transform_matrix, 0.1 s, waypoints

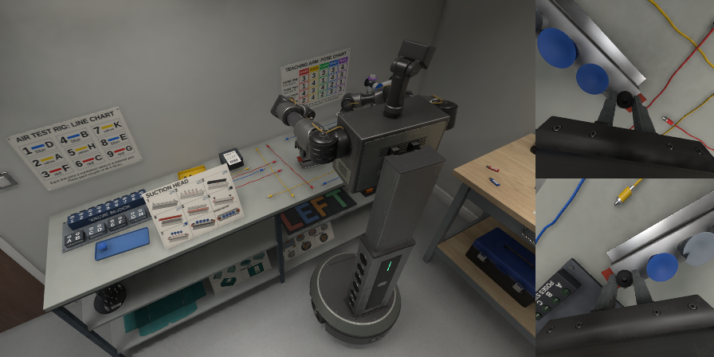R 560 -133 77, -2 1 -100, 30 95 0, 26. L 568 124 78, 0 0 -100, -51 86 0, 27. Base. Camera -738 683 1248, 70 -17 -69, -30 -95 -7
right matrix: -0.953 0.304 -0.025 0.560 0.303 0.953 0.011 -0.133 0.027 0.003 -1.000 0.077; gripper: 0.026
left matrix: -0.860 -0.510 0.003 0.568 -0.510 0.860 -0.002 0.124 -0.002 -0.003 -1.000 0.078; gripper: 0.027
base: 0.000 0.000 0.000

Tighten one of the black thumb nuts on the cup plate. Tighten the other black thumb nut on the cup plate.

right matrix: -0.680 0.733 -0.016 0.559 0.733 0.680 0.022 -0.130 0.027 0.003 -1.000 0.077; gripper: 0.022
left matrix: -1.000 -0.020 0.002 0.566 -0.020 1.000 -0.003 0.123 -0.002 -0.003 -1.000 0.079; gripper: 0.022
base: 0.000 0.000 0.001
